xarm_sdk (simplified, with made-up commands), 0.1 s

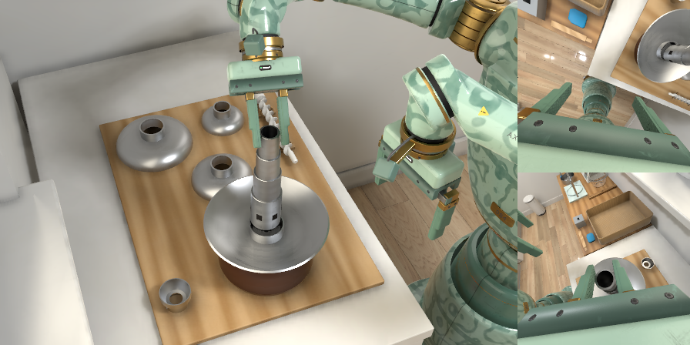R 599 -161 331, 28 67 -69, 92 -39 -1, 32. L 486 38 313, 0 0 -100, 0 -100 0, 110. Base. Camera 992 452 1045, -35 -58 -74, -86 51 0
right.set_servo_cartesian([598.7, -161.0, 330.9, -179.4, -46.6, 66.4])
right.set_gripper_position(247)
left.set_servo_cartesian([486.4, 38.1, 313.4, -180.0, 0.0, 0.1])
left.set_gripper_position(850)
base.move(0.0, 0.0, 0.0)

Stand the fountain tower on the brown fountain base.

right.set_servo_cartesian([600.4, -155.6, 323.1, -179.2, -46.6, 66.3])
right.set_gripper_position(149)
left.set_servo_cartesian([486.5, 38.3, 313.3, -180.0, 0.0, 0.0])
